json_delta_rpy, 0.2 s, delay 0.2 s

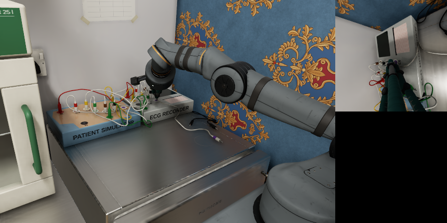R 735 -170 95, 63 -39 -68, -74 -55 -37, 13. Camera -55 392 451, 72 -56 -41, -60 -80 5

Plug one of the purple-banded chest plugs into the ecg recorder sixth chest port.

{"arm": {"grip": 0.00}}
